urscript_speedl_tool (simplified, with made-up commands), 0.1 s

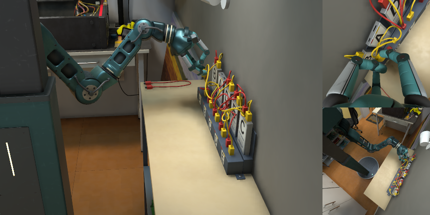R 146 525 1236, 65 75 -9, -76 65 -4, 18, tips 0 17 118, 16 9 152, -14 8 150. Base. Camera 688, 0 48 88, 100 0 0

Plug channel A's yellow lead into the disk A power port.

speedl(in_tool([0.113, -0.134, 0.027, 0.56, -0.27, -0.01]), a=5)
rq_move(250)
set_thumb([0.000, 0.000, 0.000])
set_index([0.000, 0.000, 0.000])
set_middle([0.000, 0.000, 0.000])
set_base([0.000, 0.000, 0.00])
